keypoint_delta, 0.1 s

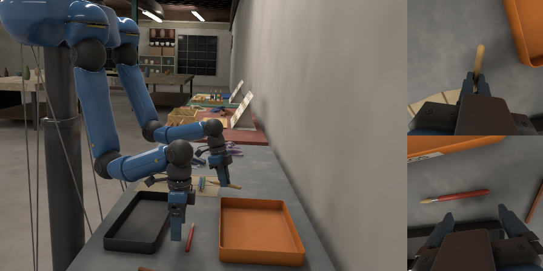R -56 485 925, 0 100 0, -5 0 -100, 94. L 102 484 1299, 24 97 -5, -56 10 -82, 12. Base. Camera 1342, 1 22 98, 100 -4 0

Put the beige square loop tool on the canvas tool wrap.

R500500500 L484501517501499503501498491 B500500500
